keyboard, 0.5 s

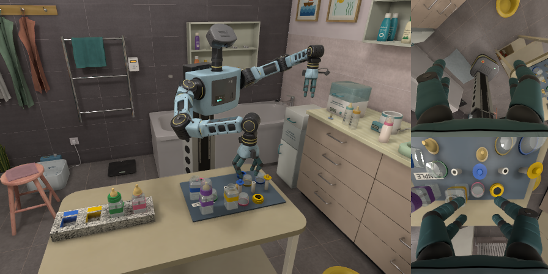R 170 588 917, -1 100 0, 96 1 27, 49, tips 19 -32 131, 19 33 131, -19 32 131, -19 -32 131. L 583 388 1433, 0 100 0, -30 0 -95, 112, tips 19 66 131, 19 -66 131, -19 -66 131, -19 66 131. Base. Camera 757, 0 42 91, 100 0 0

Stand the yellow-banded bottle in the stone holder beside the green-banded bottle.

R> d4 f12 w1 x1
